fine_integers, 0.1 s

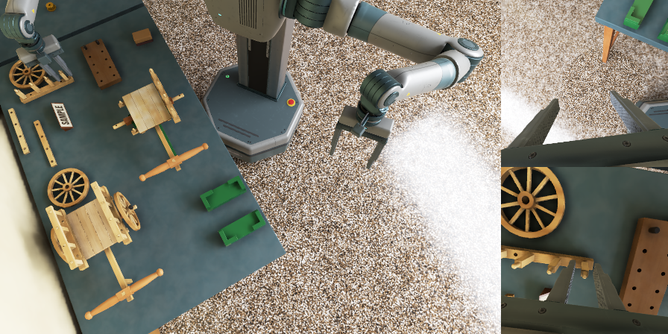R 504 -564 47, 0 0 -100, -82 58 0, 36. L 430 519 220, 28 11 -95, 1 -99 -11, 100. Base. Camera 853 395 1136, -28 -14 -95, -43 90 0
50403,-56427,4710,14401,-27873,8,3577,43039,51864,21960,-29972,16,-4231,10000,0,0,0

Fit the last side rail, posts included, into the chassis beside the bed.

50365,-56383,5392,14410,-27871,15,3577,43023,51888,21943,-29982,13,-4245,10000,-8,-4,-5
